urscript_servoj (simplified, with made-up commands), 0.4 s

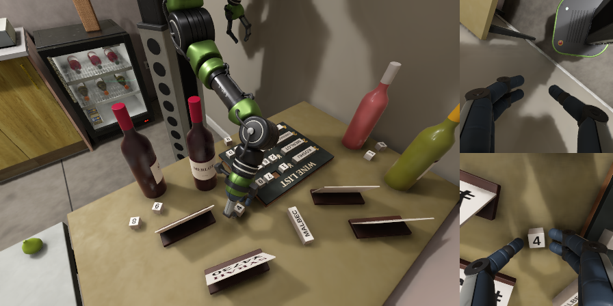R joints 34 10 63 -42 -64 -95, 414 -525 852, 0 0 -100, 23 97 0, 37, tips 0 -27 145, 12 26 146, -12 26 146. L joints 7 -60 144 -3 -105 -7, 118 224 1045, 32 0 -95, -95 0 -32, 36, tips 0 27 145, 12 -26 146, -12 -26 146. Torso joints 831. Base. Camera 516 -819 1389, -28 64 -72, 92 40 -1
right: servoj([0.5913, 0.1798, 1.0982, -0.7340, -1.1134, -1.6535])
right: rq_move(181)
right: set_thumb([0.000, -0.027, 0.145])
right: set_index([0.012, 0.026, 0.146])
right: set_middle([-0.012, 0.026, 0.146])
left: servoj([0.1171, -1.0396, 2.5106, -0.0438, -1.8357, -0.1209])
left: rq_move(182)
left: set_thumb([0.000, 0.027, 0.145])
left: set_index([0.012, -0.026, 0.146])
left: set_middle([-0.012, -0.026, 0.146])
set_torso([0.831])
set_base([0.000, 0.000, 0.0000])

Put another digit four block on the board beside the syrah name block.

right: servoj([0.5906, 0.1875, 1.0624, -0.7443, -1.0929, -1.6313])
right: rq_move(190)
right: set_thumb([0.000, -0.024, 0.145])
right: set_index([0.012, 0.022, 0.146])
right: set_middle([-0.012, 0.022, 0.146])
left: servoj([0.1162, -1.0395, 2.5106, -0.0435, -1.8359, -0.1199])
left: rq_move(183)
left: set_thumb([0.000, 0.026, 0.145])
set_base([0.000, 0.000, 0.0003])
